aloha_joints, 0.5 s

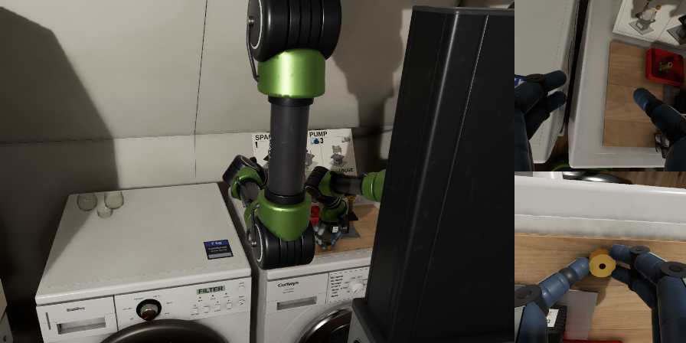R joints -28 22 51 -36 -83 -69, 529 -47 26, -1 5 -100, -27 96 6, 18, tips 0 -18 145, 12 18 146, -12 17 146. L joints 6 -9 102 57 -61 65, 564 175 183, 67 -6 -74, 13 -97 19, 67, tips 0 43 146, 12 -41 146, -12 -42 147. Torso joints 837. Base. Camera -576 375 772, 91 -15 -40, -15 -99 3
[0.109, -0.150, 1.785, 0.993, -1.062, 1.139, 0.53, 0.000, 0.043, 0.146, 0.012, -0.041, 0.146, -0.012, -0.042, 0.147, -0.490, 0.376, 0.883, -0.632, -1.445, -1.208, 0.15, 0.000, -0.018, 0.145, 0.012, 0.018, 0.146, -0.012, 0.017, 0.146, 0.837, 0.000, 0.000, 0.000]

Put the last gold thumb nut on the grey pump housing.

[0.109, -0.150, 1.785, 0.993, -1.062, 1.138, 0.54, 0.000, 0.043, 0.145, 0.012, -0.042, 0.147, -0.012, -0.043, 0.147, -0.490, 0.295, 1.259, -0.632, -1.680, -1.384, 0.02, 0.000, -0.008, 0.140, 0.012, 0.010, 0.143, -0.012, 0.006, 0.143, 0.837, 0.000, 0.000, 0.000]
